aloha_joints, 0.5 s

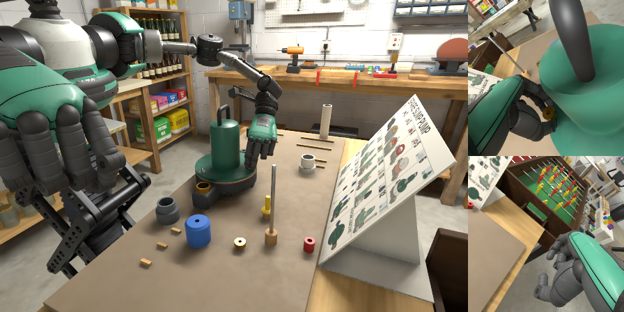R joints 86 73 -62 100 78 -75 22, 535 -360 1124, 0 1 -100, 100 7 0, 14, tips 18 26 107, 17 68 108, 7 43 74, -10 41 66, -22 39 60. L joints 88 48 -100 82 128 -52 -55, 515 139 912, -12 -11 -99, -28 96 -7, 20, tips 15 -27 125, 24 -62 126, 6 -61 126, -10 -40 65, -21 -39 59. Torso joints 291. Base. Camera 753 -484 1254, -38 82 -43, 91 41 -3
[1.541, 0.842, -1.753, 1.433, 2.233, -0.904, -0.965, 0.20, 0.015, -0.027, 0.125, 0.024, -0.062, 0.126, 0.006, -0.061, 0.126, -0.010, -0.040, 0.065, -0.021, -0.039, 0.059, 1.494, 1.278, -1.082, 1.744, 1.356, -1.311, 0.378, 0.15, 0.018, 0.026, 0.107, 0.017, 0.068, 0.108, 0.007, 0.043, 0.074, -0.010, 0.041, 0.066, -0.022, 0.039, 0.060, 0.291, 0.000, 0.000, 0.000]

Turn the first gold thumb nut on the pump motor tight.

[1.507, 0.639, -1.689, 1.119, 2.317, -1.300, -1.396, 0.01, 0.017, -0.050, 0.117, 0.022, -0.050, 0.122, 0.005, -0.050, 0.121, -0.010, -0.040, 0.062, -0.020, -0.039, 0.056, 1.496, 1.279, -1.081, 1.744, 1.357, -1.313, 0.377, 0.15, 0.018, 0.026, 0.107, 0.018, 0.067, 0.108, 0.007, 0.043, 0.074, -0.010, 0.040, 0.066, -0.022, 0.039, 0.060, 0.290, 0.000, 0.000, 0.001]
